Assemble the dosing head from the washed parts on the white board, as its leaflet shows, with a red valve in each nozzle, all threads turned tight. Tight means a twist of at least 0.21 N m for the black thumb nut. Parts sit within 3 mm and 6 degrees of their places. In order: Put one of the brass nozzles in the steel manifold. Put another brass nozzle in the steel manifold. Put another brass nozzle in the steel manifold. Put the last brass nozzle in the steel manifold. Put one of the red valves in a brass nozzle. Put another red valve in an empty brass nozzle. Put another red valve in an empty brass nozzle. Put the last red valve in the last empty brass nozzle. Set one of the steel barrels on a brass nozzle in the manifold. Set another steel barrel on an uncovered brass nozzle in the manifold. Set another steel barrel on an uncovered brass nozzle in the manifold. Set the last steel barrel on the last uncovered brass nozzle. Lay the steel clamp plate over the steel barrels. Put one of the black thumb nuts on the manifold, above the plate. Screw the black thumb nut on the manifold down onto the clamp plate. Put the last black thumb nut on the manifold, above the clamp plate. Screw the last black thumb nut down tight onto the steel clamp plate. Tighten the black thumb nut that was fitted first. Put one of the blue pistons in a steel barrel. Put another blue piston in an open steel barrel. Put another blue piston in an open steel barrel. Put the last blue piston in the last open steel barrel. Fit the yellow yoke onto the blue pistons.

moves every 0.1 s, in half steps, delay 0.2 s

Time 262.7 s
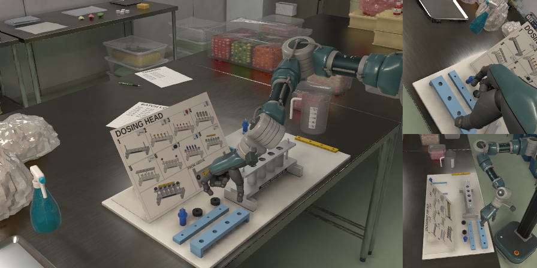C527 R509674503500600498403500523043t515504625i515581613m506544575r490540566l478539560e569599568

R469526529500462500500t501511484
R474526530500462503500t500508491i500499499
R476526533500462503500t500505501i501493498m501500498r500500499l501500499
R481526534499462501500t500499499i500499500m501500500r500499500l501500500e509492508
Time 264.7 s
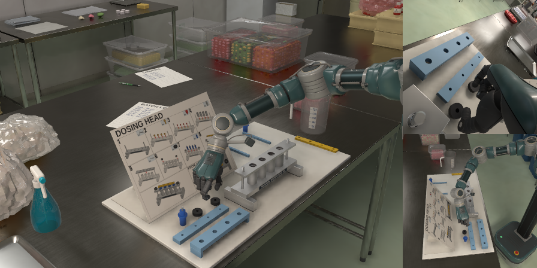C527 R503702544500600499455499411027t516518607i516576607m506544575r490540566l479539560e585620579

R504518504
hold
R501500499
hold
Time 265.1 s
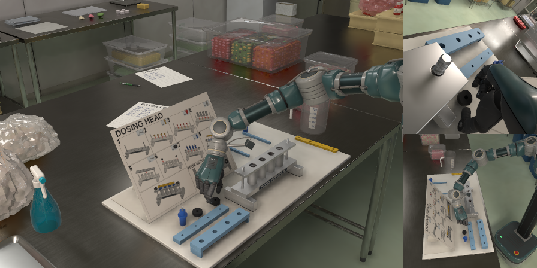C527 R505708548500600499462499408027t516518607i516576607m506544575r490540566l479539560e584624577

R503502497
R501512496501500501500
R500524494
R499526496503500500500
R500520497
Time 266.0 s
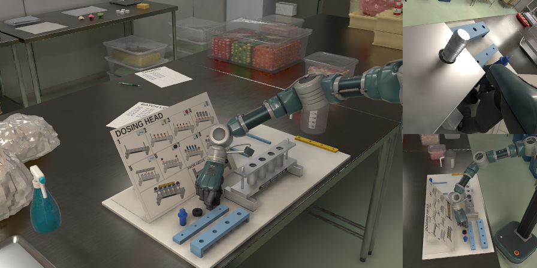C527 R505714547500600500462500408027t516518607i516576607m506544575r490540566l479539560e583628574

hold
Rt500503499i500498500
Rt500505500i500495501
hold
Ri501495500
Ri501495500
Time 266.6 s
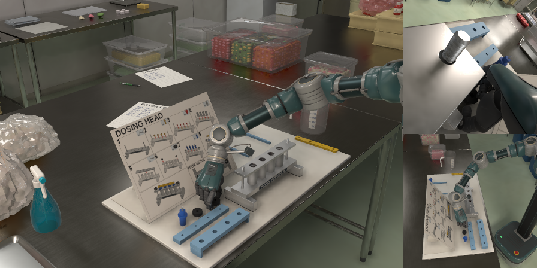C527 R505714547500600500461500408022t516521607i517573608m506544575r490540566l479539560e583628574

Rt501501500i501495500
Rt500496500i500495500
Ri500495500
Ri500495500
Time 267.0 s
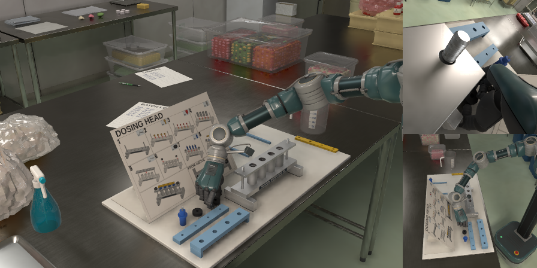C527 R505713547500600500461500408017t517523607i518567608m506544574r490540566l479539560e583628574

Ri501495500
Ri501494500
Ri501497500
Rt500503499i500498498m500500499r500500499
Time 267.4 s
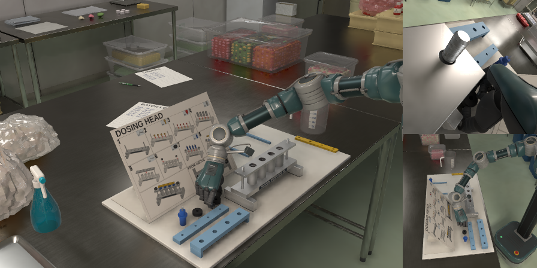C527 R505713547500600500461500408019t516519607i518562608m506543574r490540566l479539560e583628574

Rt500506498i500497497m500500497r500500498l500500498
R501496499t501508498i501495497r500500497l501500497
R501486499t500505498m500500497r500500497
R501470499t500505499i501492497m500500497r500500497l501501497
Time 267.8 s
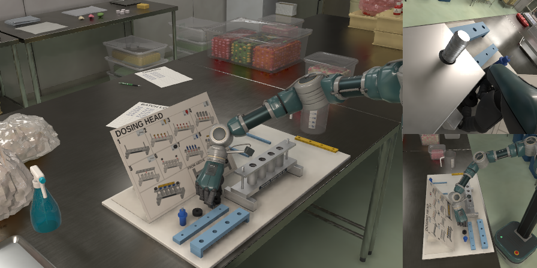C527 R505714547500600500461500408016t517521606i518561608m506544572r490540565l478539559e583628574

R503452497500506500500m500500497r500500497
R503442497500514500500m500500497r500500497l500500498
R503438497500524500500m500500497r500500497l500500498e522456532
R503444497500534500500e524454532
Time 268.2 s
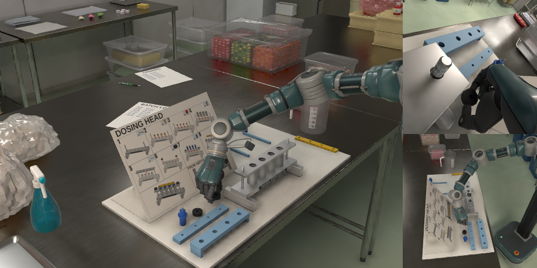C527 R505707547500600500459500409014t517524607i518563609m506544569r490540561l479540555e585625577

R503448497500538500500m500500497r500501497l500501498e524454529
R506454497500540500500
R506456497500540500500
R506458497500540500500m500501498r500501499l500501499
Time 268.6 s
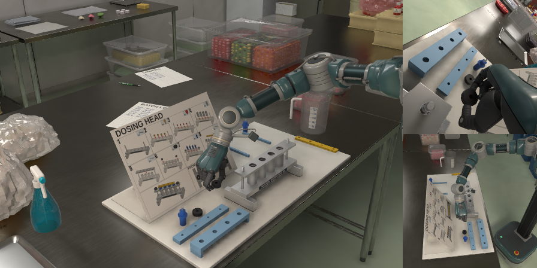C527 R505696548500600500439500421014t517524608i518563609m506544565r490540558l479540553e590615583

R506460497500540500500
R506462497500540500500
R506462497501540499500t499503497r499501499l500501499
R506462497500540497500e506450506
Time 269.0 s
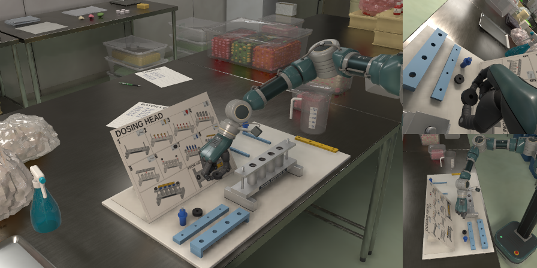C527 R506688548499600500419500441015t517524608i518563609m506545563r490541557l478541552e594606588

R508462497499540499500e507456504
R510464498500540500500
R511464500500540500500
R511464500500540500500
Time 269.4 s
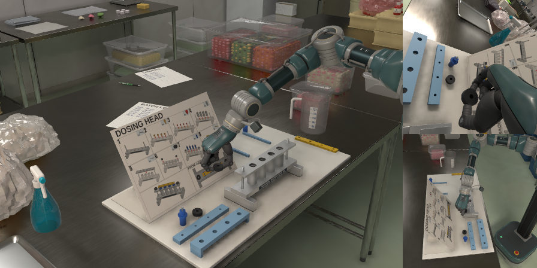C527 R506680548500600500406500465015t517524607i518563609m506545563r490542556l478542551e596596589

R513466501501540499500
R516468501501540499500
R518468501500540500500
R525472502500540500500e514494505
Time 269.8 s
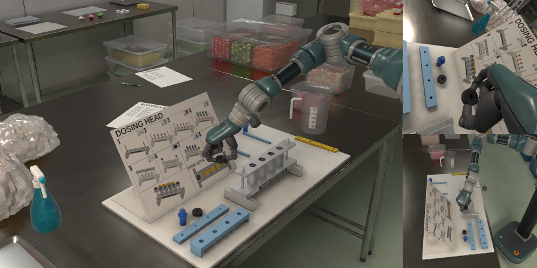C527 R509673549500600500400500492015t517524607i518563609m506545563r490542556l478542551e599594590

R534482505500538500500e513494504
R538494507501538499500
R541506509501540499500
R541512509501540499500
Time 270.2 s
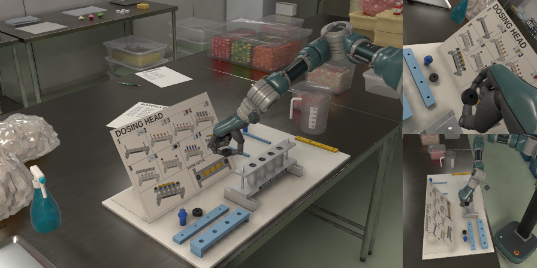C527 R514669550500600500402500520015t517524607i518563609m506545563r490542556l478542551e602593592

R545518511500540500500
R547520509500536500500
R538526507500526500500
R523528503501512499500
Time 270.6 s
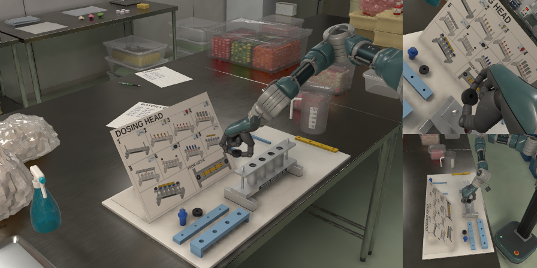C527 R523672552500600499411500546015t517524607i518563609m506545563r490542556l478542551e605595593

R508522500
hold
hold
Rt499502499i502490495r500501500
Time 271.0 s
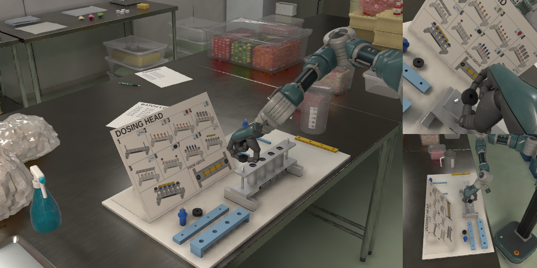C527 R527677553500600500416500554015t517524607i518563609m506545563r490542556l478542551e605598593

R501498496
R503506489500500506500
R503514483500502508500
R503512486
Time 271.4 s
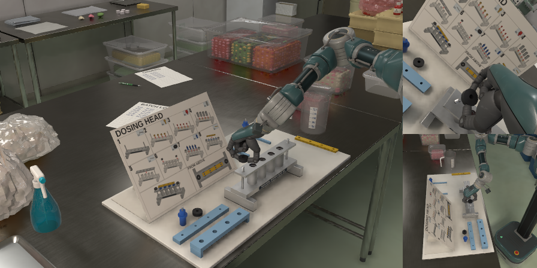C527 R527677553500600500416500554015t516523607i518562609m506545563r490543556l478542551e605598593

R501504493500500503500
hold
hold
hold
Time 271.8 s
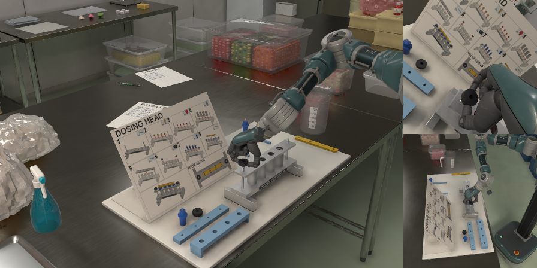C527 R526679551496600500416497554015t516523607i518562608m506545563r490543556l478542551e604600593

hold
R501500496
R501506496e494498497
R501510499500500497500
R501510499
R500510497
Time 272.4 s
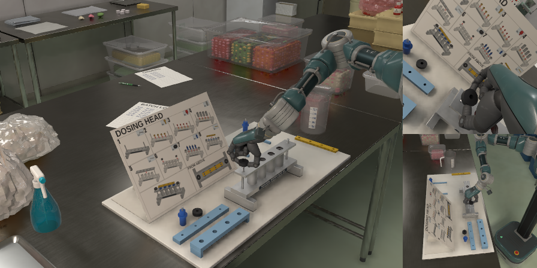C527 R527679551496600500416497554015t516523607i518562608m506545563r490543556l478542551e604600592

R501510496500500497500
R501510499
R501510499
R501508499
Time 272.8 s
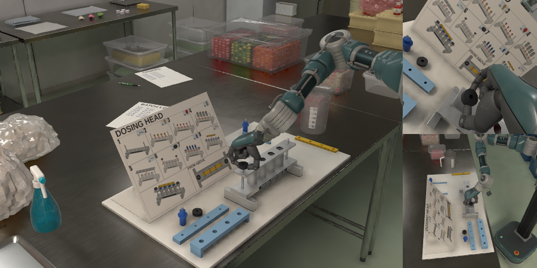C527 R527682551498600500416498554015t516523607i518562608m506545563r490543556l478542551e603600592

R503504497
R503502497
hold
R503498497
hold
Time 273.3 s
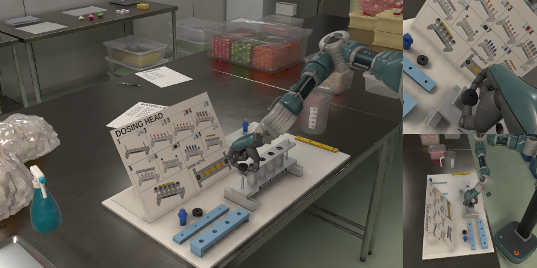C527 R526683551499600500416499554015t516523607i518562608m506545563r490543556l478542551e603601592

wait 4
Rt499502499i501495498
R503498497t500501500i500499500
R501496493t500499500i500501500
R503496489t500498500i500501500
Rt500497500i500501499
R504498490t500497500i500501499
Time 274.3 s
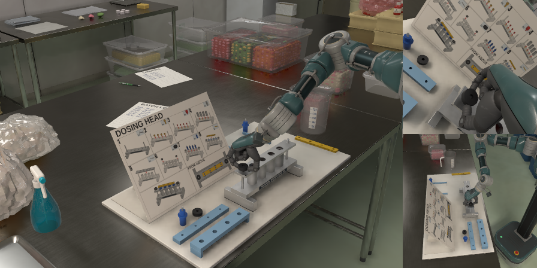C527 R527683551499600500416499554017t516523607i518565609m506545563r490543556l478542551e603601592

R506496491t499493501i499510498m500499504r500498502l500499501
R507494493t498489508i498517501m500500506r500498506l501498505
R508490494t499487514i498524510m500500506r500500505l501497505
R507490496t501484515i498518517m500500506r500500503l500499504
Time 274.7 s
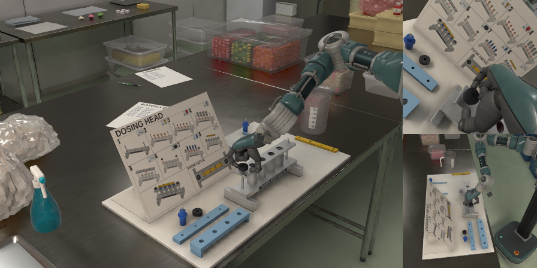C527 R527683550499600499416499554026t516517608i517572608m506544565r490541557l478542551e602601592

R507492496t503486509i500511513m500499505r500500502l500500503
R506492494t501493503i500502506r500500502
R507492493t499499500m500500502r500500502
R508490491t498502500i500499500r500500502l501500501
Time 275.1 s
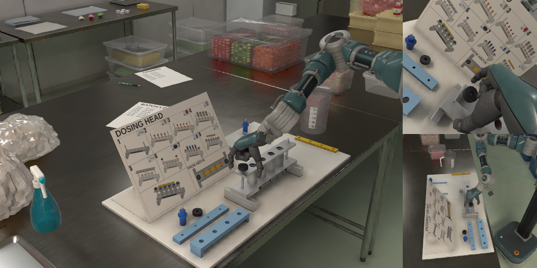C527 R529681549499600500416499554056t517498624i515595625m506543573r490541562l478540557e603601592

R514492491r500500502
R518492490r500500502l500500501
R527494493l500499501
R534494497r500499501
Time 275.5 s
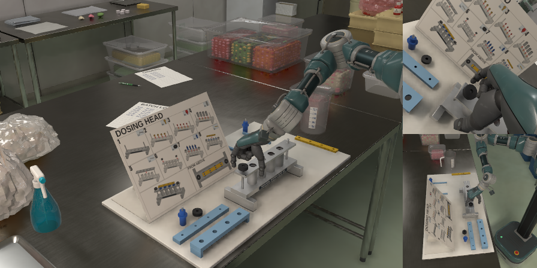C527 R530679548499600500416499554054t515500625i515594625m506544574r490541565l479540558e604600592

R535496501
R533496498
R530496493i500495501
R527496484i500494502
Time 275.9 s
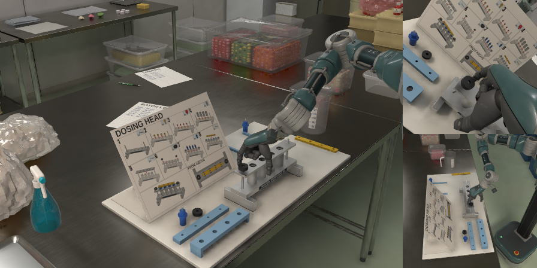C527 R536679548498600500416499554056t515500625i515599624m506544574r490540566l478539559e608600594

R518498479i501493502
R510498473i502492502e489498497
R501500470i502493501e480498495
R494500469i503494501e474498492
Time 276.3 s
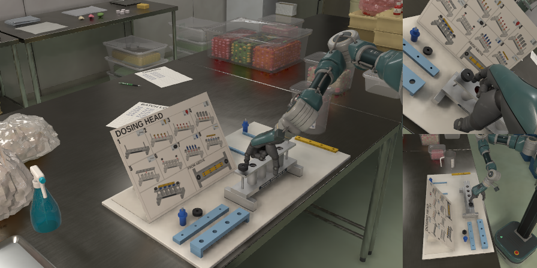C527 R541678546499600500416499555055t515500625i513596625m506544574r490540566l478539559e610601594

R484500471i504498500
R478498476i504502500
R479498485i503506500
R479498493i502508500
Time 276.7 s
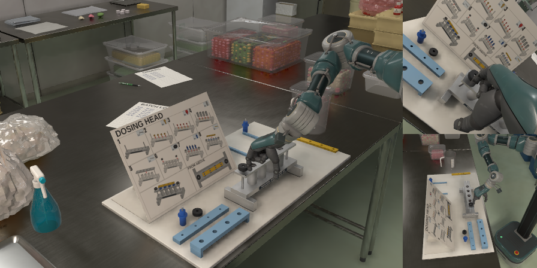C527 R539678541499600500416499554050t515500625i515585626m506544574r490540566l478539559e605601593

R479498502i501510499
R480500509i500511498
R485500516i499512498
R492498520i499511498
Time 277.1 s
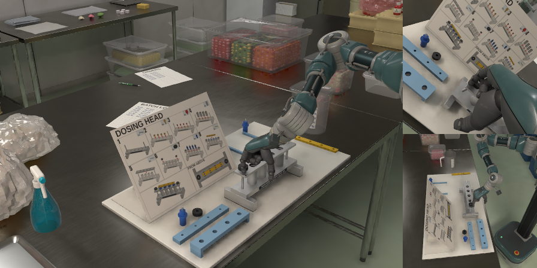C527 R535678540499600499416499554051t515500625i518588627m506544574r490540566l478539559e601601591

R499498524i499509498
R506498525i498506498
R513498524i497502499
R519498518i496498500
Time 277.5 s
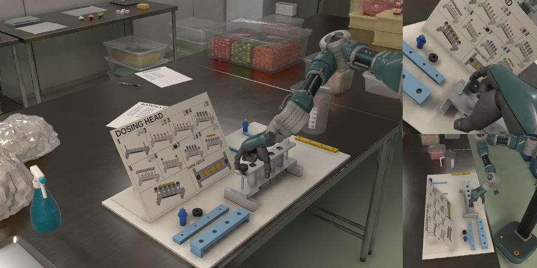C527 R534678543499600499415499553057t515500625i520600624m506544574r490540566l478539559e603601592

R523500511i496495501
R524500504i495493502
R523500494i496491502
R520500488i497489502
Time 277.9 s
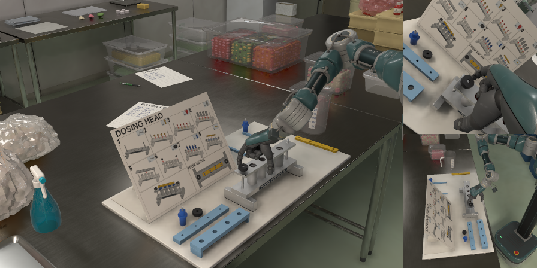C527 R537678548498600500416499554058t515500625i516603623m506544574r490540566l478539559e609600594

R515502481i499489502
R511502477i501490502e489496497
R502500472i503492502
R495500470i503494501
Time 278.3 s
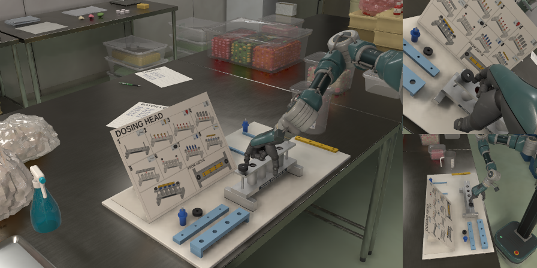C527 R540678546498600500416499554055t515500625i511596625m506544574r490540566l478539559e610601594

R487500470i504497501
R480500475i504502500
R477498483i503505500
R477498492i502508499
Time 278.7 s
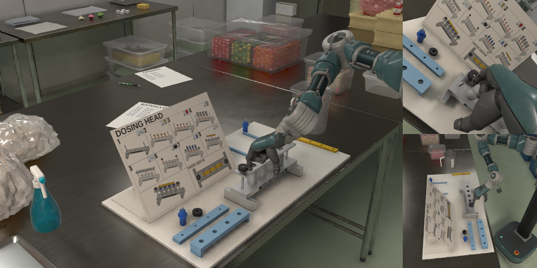C527 R540679541499600500416499554050t515500625i514585626m506544574r490540566l478539559e605601593

R480498503i501509499
R483498509i500510499
R487498516i499511498
R492498520i499511498
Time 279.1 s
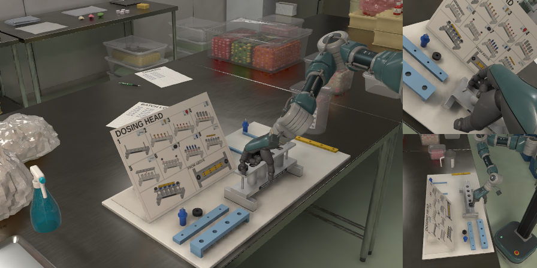C527 R535679540499600499416499554051t515500625i518587627m506544574r490540566l478539559e601601591

R497498525i498510498
R506498528i496508498
R516500524i495503499
R520500517
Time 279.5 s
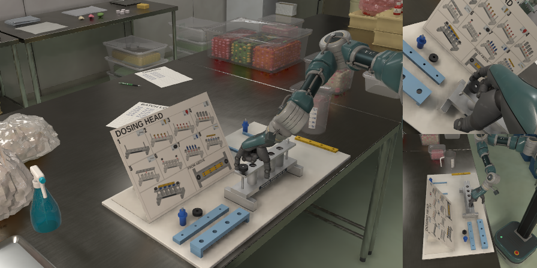C527 R533678543499600499415499553057t515500625i519599625m506544574r490540566l478539559e603601592

R523500508i496495500
R523500503i497493501
R521500495i499492501
R520500488i500493502
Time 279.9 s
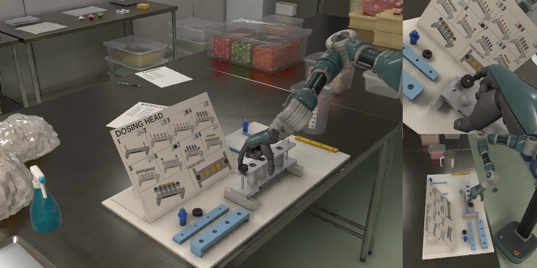C527 R537679547499600500416499554058t515500625i514601624m506544574r490540566l478539559e608601594

R515500481i501491502e499496501
R510500476i502491502
R501500473i503491502
R495500470i504494502
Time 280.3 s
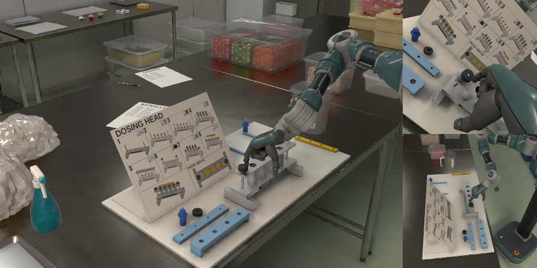C527 R540679546498600500416499554056t515500625i511597624m506544574r490540566l478539559e610601594

R487498468i505496501
R478498473
R476498485i504504500
R480498495i502506500
